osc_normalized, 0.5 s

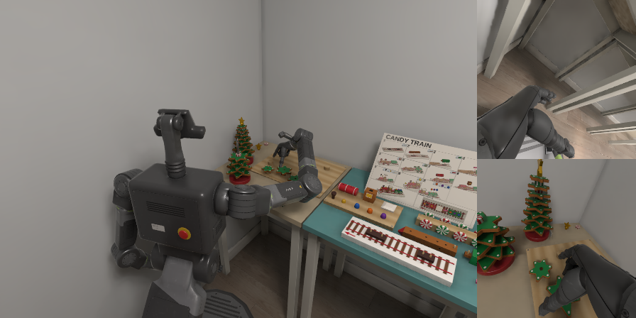R 618 -229 951, -20 36 -91, 87 49 0, 70, tips 15 -11 123, 15 104 124, 7 44 74, -10 40 66, -21 39 59. L 180 0 493, -18 -96 -23, -94 10 33, 96, tips 15 12 123, 21 -106 124, 4 -106 125, -13 -107 122, -28 -104 102. Base. Camera -620 -468 1670, 82 31 -49, 32 -95 -6

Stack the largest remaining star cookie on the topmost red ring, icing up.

[0.070, -0.186, -0.179, 0.010, 0.007, 0.066, -0.46, 0.000, 0.000, 0.000, 0.000, 0.000, 0.000, 0.000, 0.000, 0.000, 0.000, 0.000, 0.000, 0.000, 0.000, 0.000, 0.000, 0.000, 0.000, 0.000, 0.000, 0.000, -1.00, 0.000, 0.000, 0.000, 0.000, 0.000, 0.000, 0.000, 0.000, 0.000, 0.000, 0.000, 0.000, 0.000, 0.000, 0.000, 0.000, 0.000, 0.000]
